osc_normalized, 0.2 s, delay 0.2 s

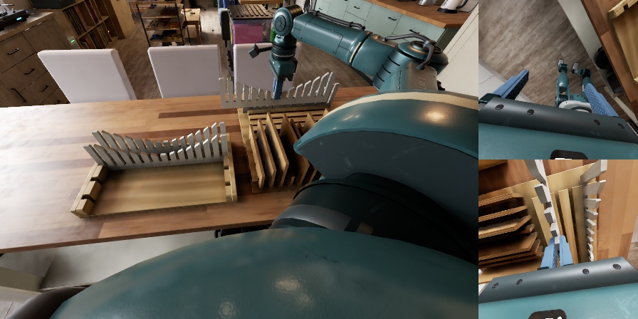R 407 -569 130, 1 -1 -100, 78 -63 1, 7. L 318 243 295, 0 0 -100, 0 -100 0, 110. Base. Head -46 49. Camera 84 -56 469, 46 -47 -75, -72 -70 0

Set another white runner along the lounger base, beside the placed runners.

[0.047, 0.277, 0.072, 0.000, 0.000, 0.000, 1.00, 0.000, 0.000, 0.000, 0.000, 0.000, 0.000, -1.00, 0.000, 0.000, 0.000, 0.000, 0.000]
